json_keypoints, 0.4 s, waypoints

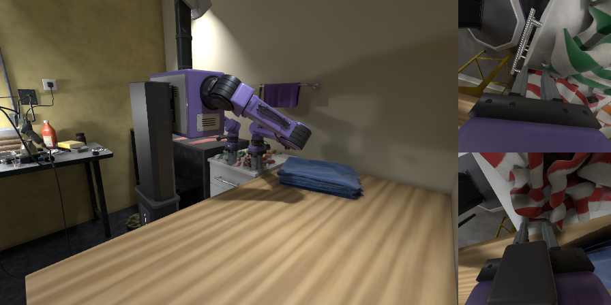R 403 -124 861, 0 0 -100, 100 -8 0, 31. L 370 36 859, 0 0 -100, 96 29 0, 28. Base. Camera -422 -827 1230, 64 72 -26, 75 -66 1
{"right": {"points": [403.0, -123.8, 980.5, 377.5, -122.0, 860.5, 428.1, -126.0, 860.5]}, "left": {"points": [370.3, 35.9, 978.9, 393.3, 42.7, 858.9, 347.2, 28.6, 859.0]}, "base": [0.0, 0.0, 0.000]}

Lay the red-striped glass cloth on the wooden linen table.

{"right": {"points": [402.9, -123.9, 976.4, 377.4, -122.2, 856.5, 428.0, -126.2, 856.4]}, "left": {"points": [370.3, 36.8, 972.9, 393.3, 43.5, 852.9, 347.1, 29.4, 853.0]}, "base": [0.1, 0.0, 0.001]}
